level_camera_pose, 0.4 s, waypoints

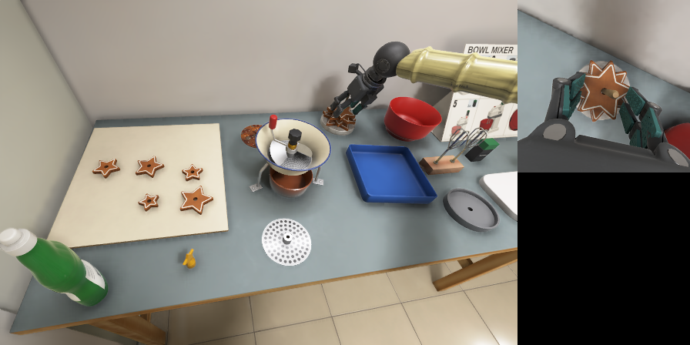R 347 475 725, -12 92 37, 95 0 31, 70. Base. Camera 555, 6 76 65, 100 -8 0
R587619431488592537595500531070 B500500500

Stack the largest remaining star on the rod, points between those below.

R587615431488592537595500531070
